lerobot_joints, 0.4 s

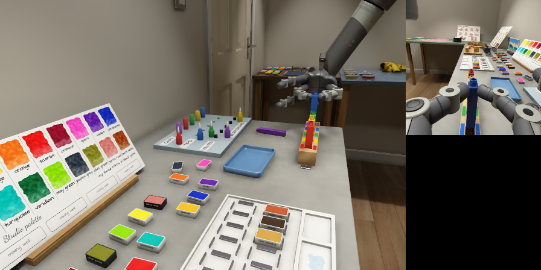R joints 35 76 28 93 -14 108 -94, 407 109 129, -62 79 -5, 79 62 0, 9, tips 0 -18 174, 30 95 176, 0 15 175, -30 95 176. Torso joints 829. Base. Camera -135 738 302, 84 -42 -34, -46 -89 -4
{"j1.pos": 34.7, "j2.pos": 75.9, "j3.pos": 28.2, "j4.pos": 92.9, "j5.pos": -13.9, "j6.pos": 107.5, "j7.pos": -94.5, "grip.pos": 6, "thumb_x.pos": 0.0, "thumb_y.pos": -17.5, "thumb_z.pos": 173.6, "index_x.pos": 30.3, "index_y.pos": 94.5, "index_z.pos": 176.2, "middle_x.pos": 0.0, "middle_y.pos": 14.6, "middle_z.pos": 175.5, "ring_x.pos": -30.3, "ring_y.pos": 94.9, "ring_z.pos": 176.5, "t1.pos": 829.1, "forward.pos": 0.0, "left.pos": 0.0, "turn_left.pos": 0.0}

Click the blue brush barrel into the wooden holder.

{"j1.pos": 34.8, "j2.pos": 75.9, "j3.pos": 27.9, "j4.pos": 93.1, "j5.pos": -13.5, "j6.pos": 106.8, "j7.pos": -94.3, "grip.pos": 0, "thumb_x.pos": 0.0, "thumb_y.pos": 8.9, "thumb_z.pos": 160.0, "index_x.pos": 30.3, "index_y.pos": 94.5, "index_z.pos": 176.2, "middle_x.pos": 0.0, "middle_y.pos": -24.9, "middle_z.pos": 151.1, "ring_x.pos": -30.3, "ring_y.pos": 95.7, "ring_z.pos": 176.0, "t1.pos": 829.0, "forward.pos": 0.0, "left.pos": 0.0, "turn_left.pos": 0.0}
